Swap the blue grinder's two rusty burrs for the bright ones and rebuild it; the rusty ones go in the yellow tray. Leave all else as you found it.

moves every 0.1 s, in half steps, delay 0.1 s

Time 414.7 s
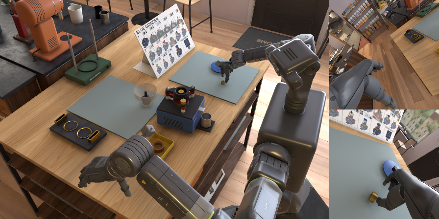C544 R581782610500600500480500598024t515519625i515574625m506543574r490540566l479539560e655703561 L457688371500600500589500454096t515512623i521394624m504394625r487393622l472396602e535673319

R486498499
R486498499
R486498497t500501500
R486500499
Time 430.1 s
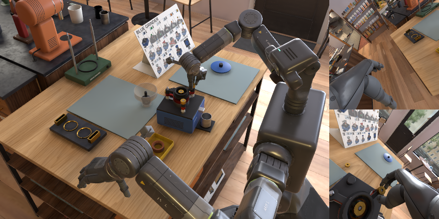C544 R531743547500600500523500597027t517524624i524567626m506566625r490542557l478541552e593668556 L456688371500600500589500454096t515512623i521394624m504394625r487393622l472396602e535672319

R502500500500378500500m500502501r500499503
R502500502500378502500r500500502e621558546
R502498502498380502500r500500502l500500502
R502498502498384502500
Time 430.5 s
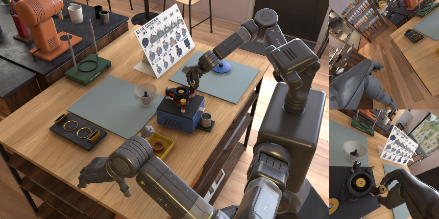C544 R531743547501600500444500583029t515524625i524569626m506569626r490540562l479539557e615678564 L456688371500600500589500454096t515512623i521394624m504394625r487393622l472396602e535672319

R500496502500392502500r500500502l500500502
R500498502500402502500r500500502
R500500502498408502500r500500502l501500501
R500500504496412502500
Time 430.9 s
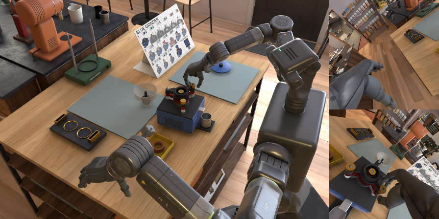C544 R531743547501600501403501525029t515525625i524569626m506569626r490540565l478539559e629686566 L457688371500600500589500454096t515512623i521394624m504394625r487393622l472396602e535672319

R498498504498416502500
R498498504498416502500e490524505
R498498502500412500500e474532508
R500500502500408500500
